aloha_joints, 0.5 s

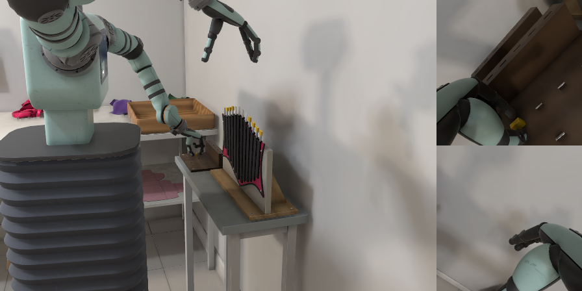R joints 132 113 -107 133 -114 85 -159, 359 -334 483, 0 0 -100, 100 0 0, 81, tips 13 -10 103, 18 89 104, 3 90 105. L joints 36 79 -95 91 -19 -32 144, 365 486 14, 9 2 -100, -98 -19 -9, 10, tips 13 -23 104, 13 -55 105, 6 -36 62. Torso joints 363. Base. Camera 201 -1249 581, 14 95 -29, 99 -15 0
[0.629, 1.373, -1.662, 1.590, -0.325, -0.553, 2.507, 0.12, 0.013, -0.023, 0.104, 0.013, -0.055, 0.105, 0.006, -0.036, 0.062, 2.306, 1.972, -1.865, 2.314, -1.982, 1.482, -2.769, 1.00, 0.013, -0.010, 0.103, 0.018, 0.089, 0.104, 0.003, 0.090, 0.105, 0.363, 0.000, 0.000, 0.000]

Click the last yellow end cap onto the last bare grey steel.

[0.629, 1.373, -1.663, 1.590, -0.324, -0.553, 2.507, 0.01, 0.013, -0.029, 0.104, 0.013, -0.049, 0.105, 0.006, -0.036, 0.062, 2.306, 1.972, -1.866, 2.314, -1.982, 1.482, -2.769, 1.00, 0.013, -0.010, 0.103, 0.018, 0.089, 0.104, 0.003, 0.090, 0.105, 0.363, 0.000, 0.000, 0.000]
